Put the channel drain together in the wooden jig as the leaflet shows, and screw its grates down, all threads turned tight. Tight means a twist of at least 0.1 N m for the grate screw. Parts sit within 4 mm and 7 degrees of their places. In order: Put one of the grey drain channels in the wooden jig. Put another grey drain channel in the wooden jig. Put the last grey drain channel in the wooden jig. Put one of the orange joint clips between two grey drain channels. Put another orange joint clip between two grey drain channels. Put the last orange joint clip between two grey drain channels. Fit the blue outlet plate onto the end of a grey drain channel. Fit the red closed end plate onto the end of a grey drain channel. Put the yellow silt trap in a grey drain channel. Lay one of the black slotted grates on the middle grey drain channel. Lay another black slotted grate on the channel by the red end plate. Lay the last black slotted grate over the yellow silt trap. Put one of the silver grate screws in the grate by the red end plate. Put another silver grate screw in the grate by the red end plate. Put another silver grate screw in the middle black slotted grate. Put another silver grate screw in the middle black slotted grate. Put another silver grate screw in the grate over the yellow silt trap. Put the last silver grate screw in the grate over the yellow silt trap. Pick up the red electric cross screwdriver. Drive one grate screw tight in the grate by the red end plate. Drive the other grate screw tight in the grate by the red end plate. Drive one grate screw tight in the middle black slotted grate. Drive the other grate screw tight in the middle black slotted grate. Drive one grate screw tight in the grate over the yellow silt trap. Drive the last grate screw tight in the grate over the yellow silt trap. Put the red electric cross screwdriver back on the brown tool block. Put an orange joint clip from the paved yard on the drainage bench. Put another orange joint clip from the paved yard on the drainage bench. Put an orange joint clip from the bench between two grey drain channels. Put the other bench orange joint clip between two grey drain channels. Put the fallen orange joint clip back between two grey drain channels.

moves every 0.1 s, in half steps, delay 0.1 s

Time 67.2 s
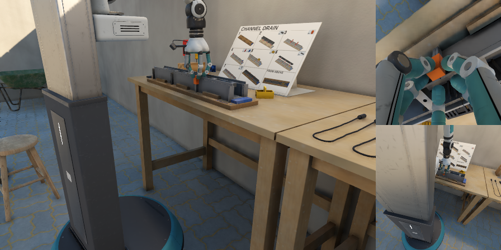C520 R508540518502600500581498558030t500480647i520493650m515520647r486520647l479493650e471383505

Ri505499500l496499499
Ri503499499
Rl499500499
Ri500500498l501500498
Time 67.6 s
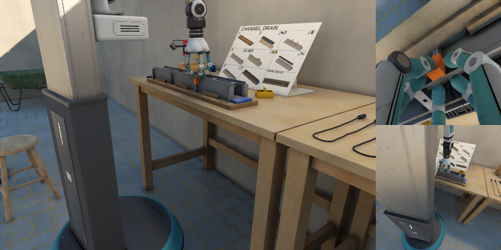C520 R508540518502600500581498558030t500480647i525492650m515520647r486520647l476492649e471383505

Ri499500498
hold
Ri499500499l500500499
hold
R500496498
R497490497
R497482497
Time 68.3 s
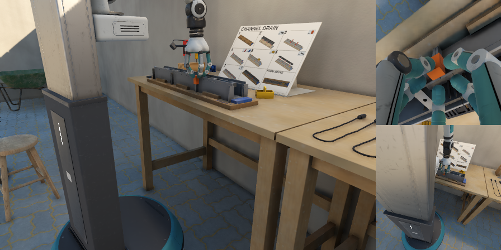C520 R508539518502600500581498558030t500480647i523492647m515520647r486520647l477492647e470382504

R498476499
R498466499
R500458498500500502500
R500454498
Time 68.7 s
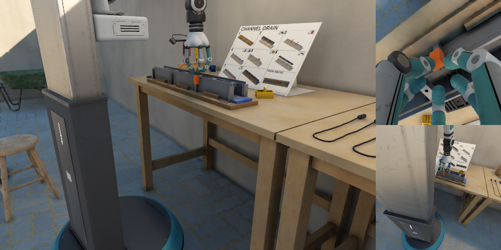C520 R508532518502600500581498558030t500480647i523492647m515520647r486520647l477492647e463378502

R500454498499500504500
R498468499
R500484498
hold
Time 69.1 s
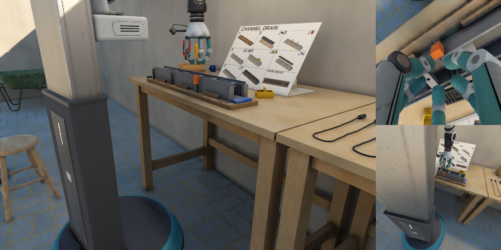C520 R508525518500600500581500558030t500480647i523492647m515520647r486520647l477492647e457376500

hold
hold
R497500521500496500500t500496500
R495504545500492500500
R494508572500488500500
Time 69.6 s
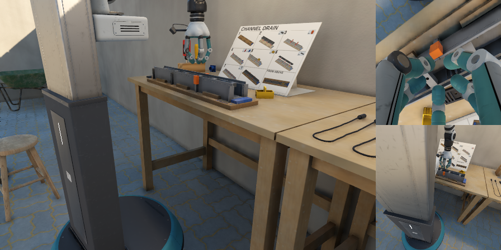C520 R508525521500600500580500560031t500478647i523492647m515520647r486520647l477492647e458376502

R491508593502484500500
R488510606502482500500
R489510610500480500500
R489510612500480500500
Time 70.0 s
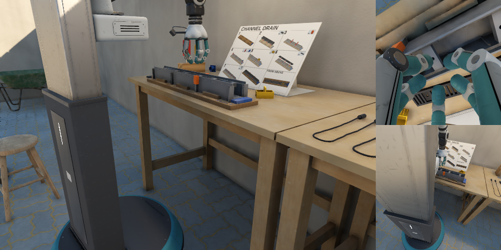C520 R506527542500600499572500569033t500476647i523492647m515520647r486520647l477492647e461380513

R489510612502480500500
R488510613502480501500
R488510613502480501500
R489512610502480500500
